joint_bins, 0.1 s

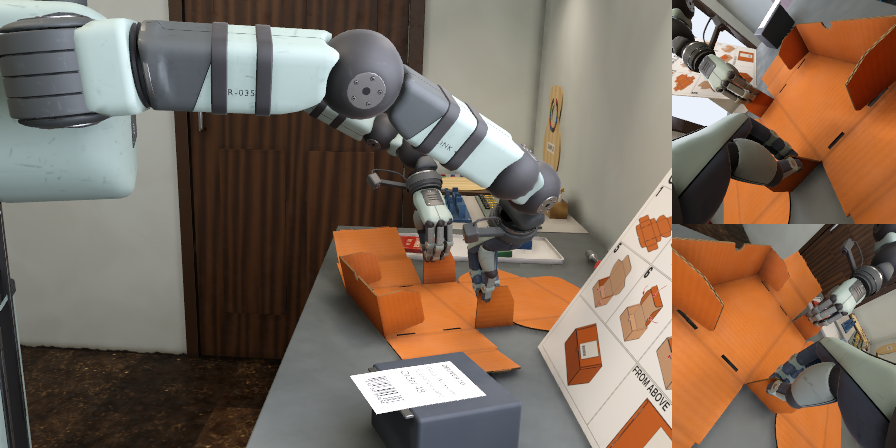R joints 95 9 20 45 -25 -50 -77, 614 -100 59, 4 -1 -100, 1 100 -1, 0, tips 13 34 104, 17 43 105, 5 44 104, -11 44 102. L joints 94 11 26 45 -17 -53 -85, 612 103 56, 3 0 -100, 0 100 0, 0, tips 13 -33 104, 16 -42 104, 5 -43 105, -11 -42 103. Torso joints 725. Base. Camera 166 -906 390, 26 94 -25, 97 -26 1

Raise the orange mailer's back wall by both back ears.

128 128 127 129 127 130 126 0 128 128 128 128 128 128 128 128 128 128 128 128 129 128 127 131 127 131 127 1 128 128 128 128 128 128 128 128 128 128 128 128 128 128 128 128
